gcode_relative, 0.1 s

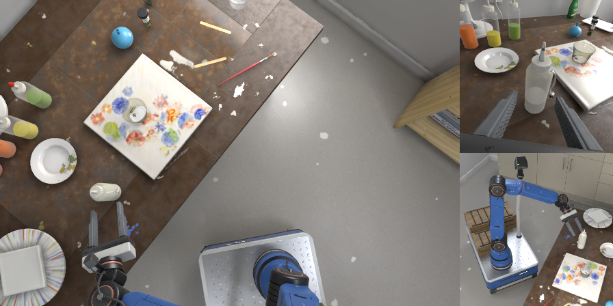R 669 437 107, 81 13 -57, 14 -99 -3, 68. Camera 657 71 1148, 11 -2 -99, -18 -98 0

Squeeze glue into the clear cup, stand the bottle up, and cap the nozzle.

G91 G1 X0.0 Y-3.4 Z-1.2 A2.8 B1.1 C0.8 S64.9
